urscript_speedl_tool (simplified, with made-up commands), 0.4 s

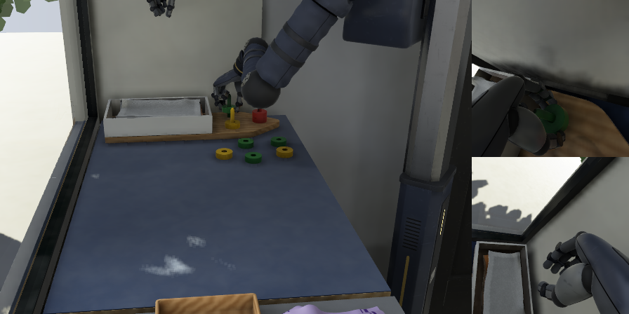R -202 251 1588, 0 100 0, -90 0 44, 20, tips 15 29 124, 21 64 125, 4 65 125, -13 65 121, -28 66 109. L -14 554 1669, 0 100 0, 83 -1 -56, 39, tips 15 -20 124, 24 -74 126, 6 -74 125, -10 -41 66, -21 -39 59. Base. Camera 1544, 0 40 92, 100 -1 0

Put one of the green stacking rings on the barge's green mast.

right: speedl(in_tool([0.000, 0.000, 0.000, 0.00, 0.00, 0.00]), a=5)
right: rq_move(202)
right: set_thumb([0.000, 0.000, 0.000])
right: set_index([0.000, 0.000, 0.000])
right: set_middle([0.000, 0.000, 0.000])
right: set_ring([0.000, 0.000, 0.000])
right: set_little([0.000, 0.000, 0.000])
left: speedl(in_tool([0.000, -0.001, 0.001, 0.00, 0.00, 0.00]), a=5)
left: rq_move(152)
left: set_thumb([0.000, 0.009, -0.001])
left: set_index([0.000, -0.012, 0.001])
left: set_middle([0.000, -0.008, 0.003])
left: set_ring([0.000, 0.000, 0.000])
left: set_little([0.000, 0.000, 0.000])
set_base([0.000, 0.000, 0.000])
